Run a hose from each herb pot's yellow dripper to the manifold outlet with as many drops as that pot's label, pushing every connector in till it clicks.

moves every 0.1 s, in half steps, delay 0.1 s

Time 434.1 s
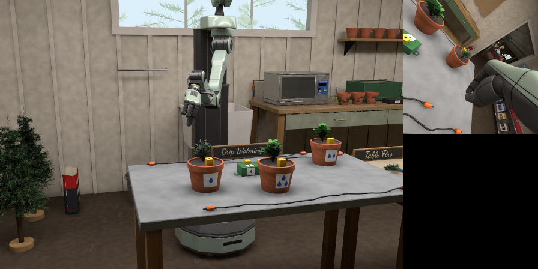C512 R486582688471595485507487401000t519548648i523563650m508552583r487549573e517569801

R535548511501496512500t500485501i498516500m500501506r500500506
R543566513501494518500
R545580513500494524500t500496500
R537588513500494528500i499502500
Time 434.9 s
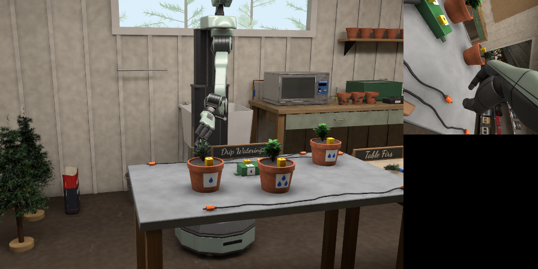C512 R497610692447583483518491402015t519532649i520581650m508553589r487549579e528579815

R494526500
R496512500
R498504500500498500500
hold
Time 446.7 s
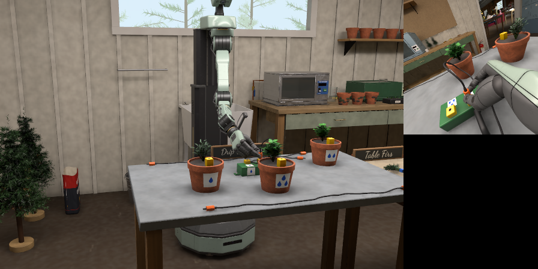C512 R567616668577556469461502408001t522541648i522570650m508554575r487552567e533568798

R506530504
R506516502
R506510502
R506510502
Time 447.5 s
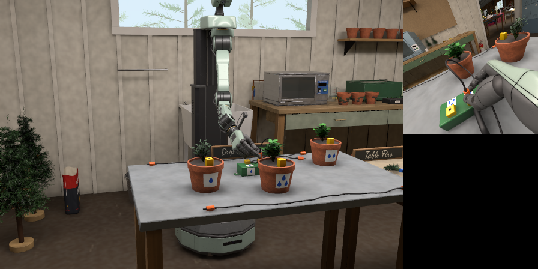C512 R567615668576557470461503408001t522541648i522570650m508554575r487552567e533569798

R508522505
R506540506
R504542506
R506538506
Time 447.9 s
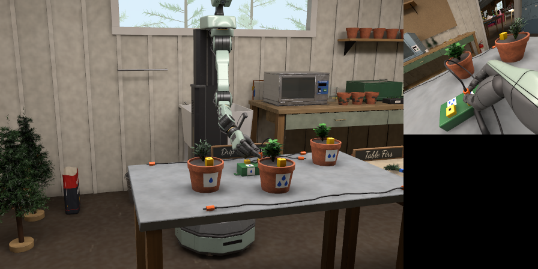C512 R567616668576556469461502408001t523541648i522570650m508554575r487552567e533569798

R510524505
R510512505
R508510505
R508510505
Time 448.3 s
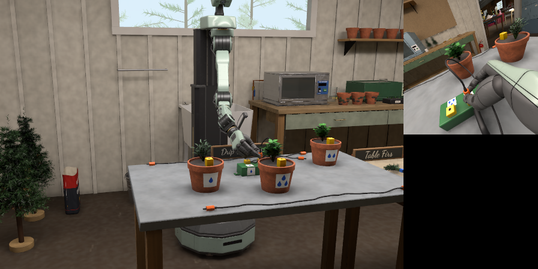C512 R567616668576557469461503408001t522542648i522570650m508554575r487552567e533569799

hold
hold
hold
R502504502t503533486i505467484
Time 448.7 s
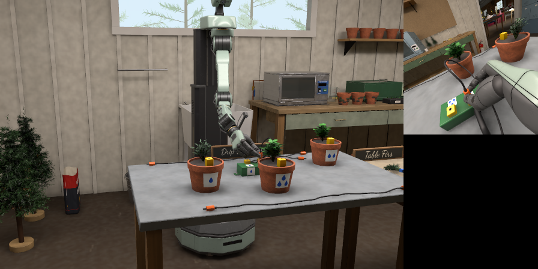C512 R567615668576557469461503408001t521542648i522570650m508554575r487552567e534569799

R500496500t501512496i502488496
R500488500502500502500t501500500i499500500
R500478500502500502500t501500500i499501500
R500468500502500502500t501500500
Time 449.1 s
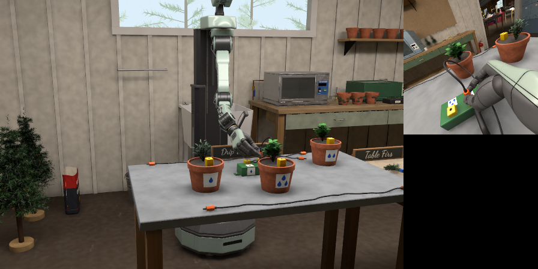C512 R567614668575559470461504408004t520540648i522572650m508554575r487552567e534569799

R500464500
R502478500500498502500
R504494498502498502500t498501500i499499500m499499514r500497513
R502502498502500502500t499504500i500496500
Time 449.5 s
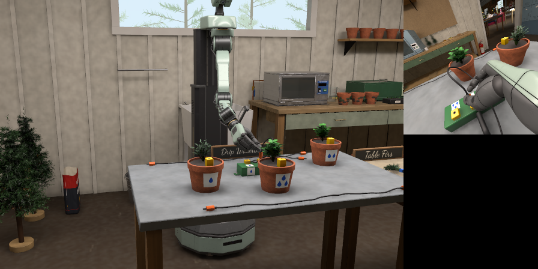C512 R567608668575560471462504408003t521540648i522572650m508554576r487551567e534570800

Rt499504500r500498510
R500502502t500504500i501495500
Rt499504500i500495500
Ri500495500
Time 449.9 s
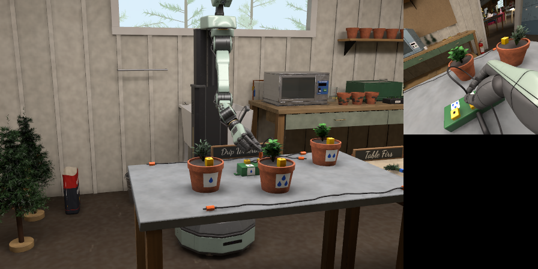C512 R567609668574560471461504408000t520544648i522567650m507553589r487548580e534569799

R500502500t500499500i501494499
R500508500t501503499i501496499
R502514500t501508498i501492498m500500498r500500498
R502518500m501500496r500500497
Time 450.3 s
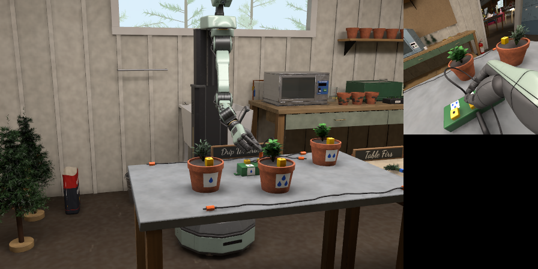C512 R567609668574560471461504408000t520544649i523563650m507553589r487548580e534569799

R502522500i501494498r500500496
R502530500t499507498i501494498m500500496
R504536502t498509498i501494498r500501498
R504538502
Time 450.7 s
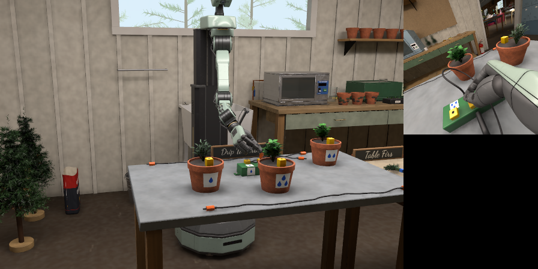C512 R567611668575559470461503408000t523545649i523559649m508553584r487548576e534569799

R506542502i500496499r500501499
hold
hold
Rt496510497i501494498
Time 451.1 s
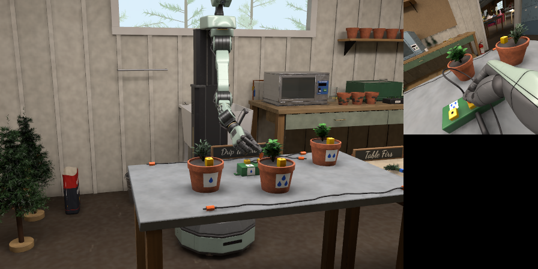C512 R567611668575558470461503408000t525546649i523559650m508553583r487549574e534568798

hold
hold
hold
R510544505
R510548505
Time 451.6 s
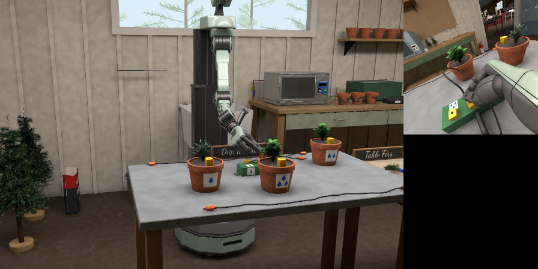C512 R567611667575558470461503408000t525546649i524559650m508553583r487550574e534569798

hold
hold
hold
hold
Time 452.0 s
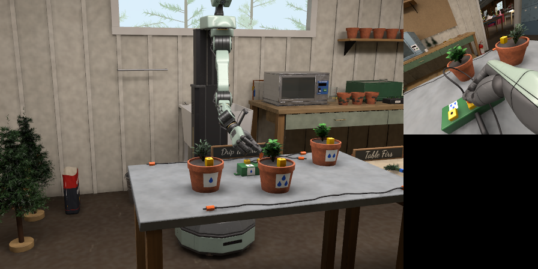C512 R566611667575558469461502408000t526546649i524559650m508553583r487550574e534568798

hold
R512550505
R512554505
hold
hold
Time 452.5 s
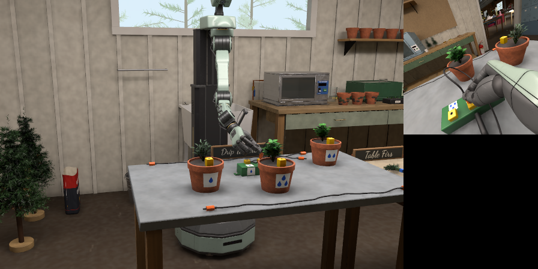C512 R566611667575558469461502408000t526546649i524559650m508553583r487550574e533568798

hold
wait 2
R514558507
R514560507
R514560507
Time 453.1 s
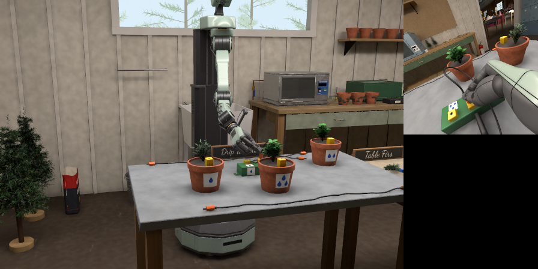C512 R566611667576558469461502408000t527546649i524559650m508553583r487550574e533568798

hold
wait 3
R516564507
R516568507
hold
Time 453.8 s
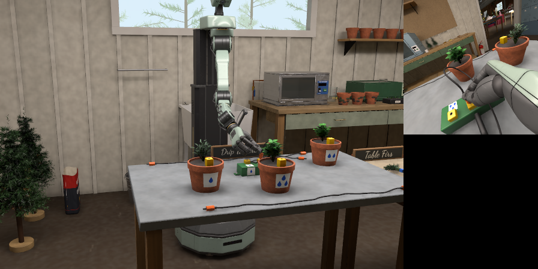C512 R566611667576557469461502408000t527546649i524559650m508553583r487550574e533568797

hold
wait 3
R516570507
hold
hold
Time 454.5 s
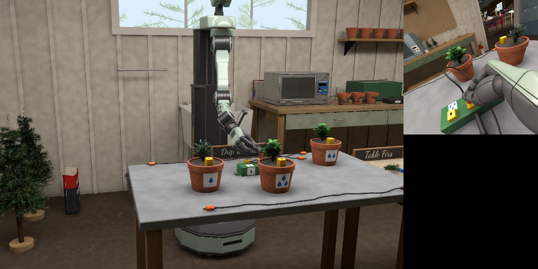C512 R566612667576557469461502408000t528546649i524559649m508553583r487550574e533568797

hold
R522552500
Rt483510498i501494498m500500499r500500499
hold
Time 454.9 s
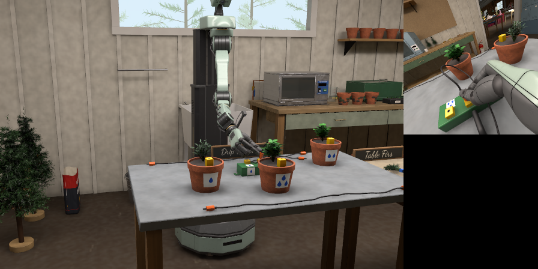C512 R565614668576558469461502408000t538548648i523558649m508553583r487550574e533568798

Rt483512497i501492497m500500498r500500498
Rt483512496i501491496m500500498r500501498
Rt484513496i502490496m500500497r500501497
R520548500t484514496i502488496
R512526499t484515496i502487495m500501498r500500498
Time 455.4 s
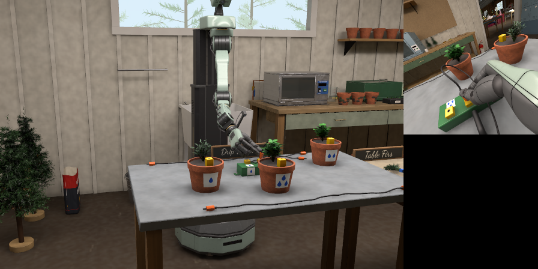C512 R565614668576557469461502408000t538549648i523559649m508553581r487550572e533568798

R502504498t484516495i502486494m500501498
R500500498t484512496i502490496r500501499
Rt485506498i501495498m501500500
Ri501496498m500499502r500499502
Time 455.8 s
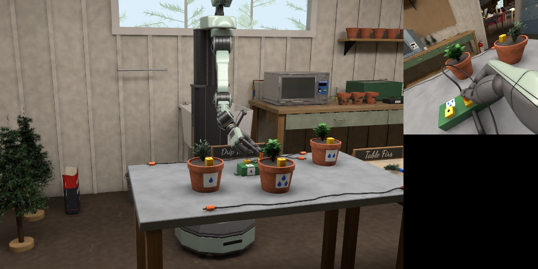C512 R565613668575560471461504408000t535550648i523558649m508554578r487551570e533570799

Rm500499504r500499503
R502508498t488504499i501495498r500499503
R502508498t489498500i500501500m500500504r500499503
R504508498t489487501i498513502m500500506r500499505
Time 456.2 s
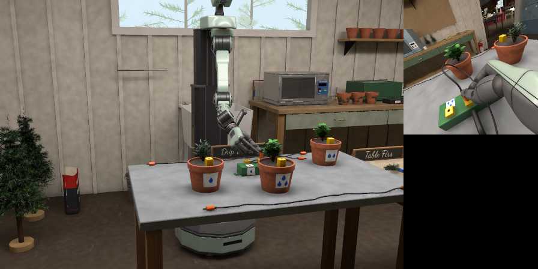C512 R565613669575560471461504408000t534551648i523560649m508553581r487550572e533569799

Rt488480501i497523501m500500507r500499506
Rt487479500r500499505
Rt487483500
hold
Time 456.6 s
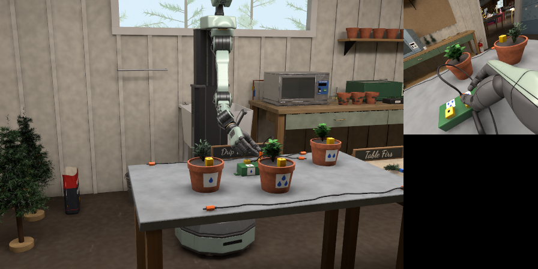C512 R565613668575560471461504408012t525535649i520579650m508553589r487549578e533569799

Rt499499500
Rt501503500
hold
hold
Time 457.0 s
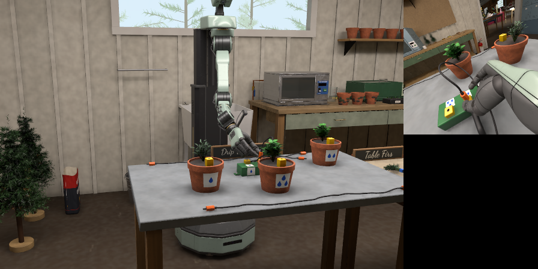C512 R565614668574560471461504408020t518528648i520582650m508553589r487548579e533569799

hold
R496498502t501497501i500504500
R488496505t501494501i500506500
R479492510i499505500
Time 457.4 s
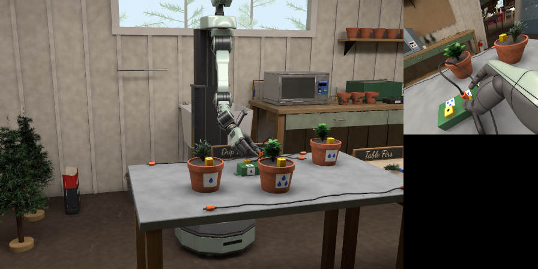C512 R565614668574560471461504408020t519529649i520583650m508553589r487548579e533569799

R473490512t500497500
R471490514
R473488512
R479492510
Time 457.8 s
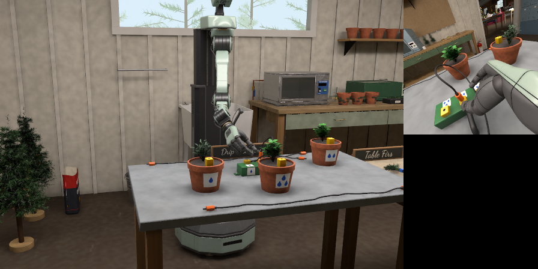C512 R559612671574560471461504408027t519524649i519588650m508553589r487548579e531571802

R485496507
R494498504
R498498500
hold
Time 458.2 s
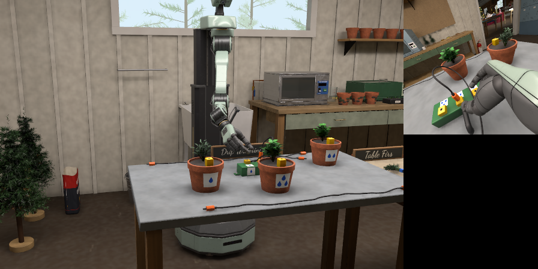C512 R556610673574560471461504408027t519524649i519588650m508553589r487548579e529572804

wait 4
Rt500506500i500495500
R500498502t500507500i501492500
R500496502t500507500i501493500
R504496500t500506500i501493500
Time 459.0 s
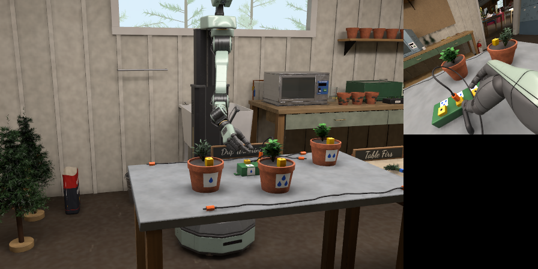C512 R556610672574560471461504408021t520528649i520584650m508553589r487548579e529572804

R520494496t500505500
R541492489t500504499i500495499
R557496482t500501500i500498500
R562500481t500503500i501495500
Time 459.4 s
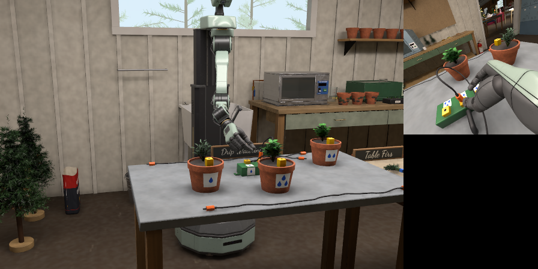C512 R560609671574560471461504408011t520535649i521577650m508553589r487548579e531572803

R541502487t500504500
Rt500505500i501494500
R498500500t499505500i500495500
Rt499505500i500495500
